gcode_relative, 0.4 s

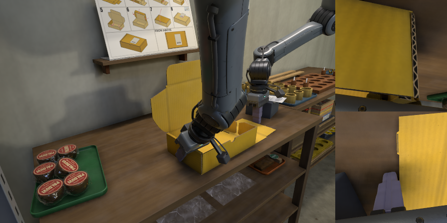R 241 -113 13, -3 1 -100, 12 99 0, 0. L 339 283 24, 57 -14 -81, 26 97 2, 14. Base. Camera 2 729 390, 61 -70 -36, -77 -63 -7

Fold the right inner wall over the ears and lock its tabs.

T1 G91 G1 X0.2 Y5.2 Z5.4 A-1.4 B-7.6 C-2.9 S0.0
T2 G91 G1 X0.0 Y0.0 Z0.0 A0.0 B0.0 C0.0 S10.6
